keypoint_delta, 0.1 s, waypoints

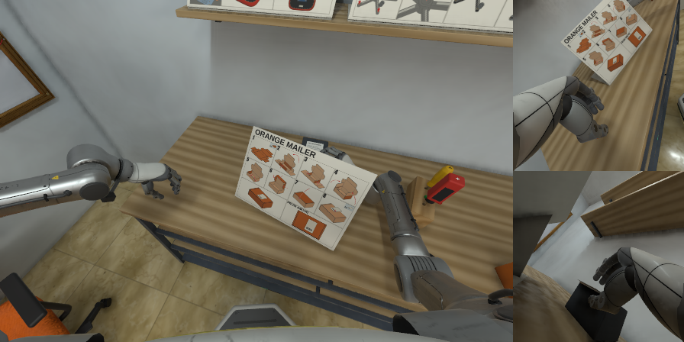R 280 627 583, -61 44 66, -30 -90 32, 31, tips 15 27 134, 25 75 135, 6 75 135, -11 76 131. L -294 553 368, 3 100 2, -84 3 -54, 30, tips 15 -27 134, 24 -74 135, 7 -73 135, -11 -74 131. Base. Head -3 50. Camera 1505, 0 77 64, 100 0 0

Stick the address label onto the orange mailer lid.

R492498508501500498502509497t500501499i500499500m500500501r500500500 L500500500505499501497499496t500500499i500500500m500500500r500500500 B501500500 E495500
